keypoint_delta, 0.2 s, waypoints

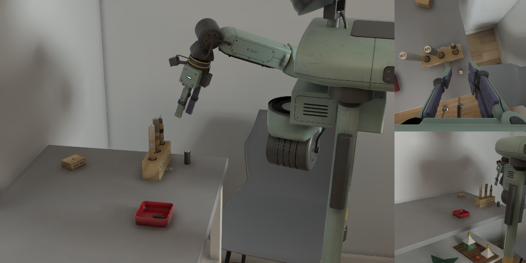R -41 603 1633, -30 95 14, 41 0 91, 36. Base. Camera 781, 0 38 92, 100 0 0

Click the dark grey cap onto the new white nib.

R527553492470486508474486517 B500500500
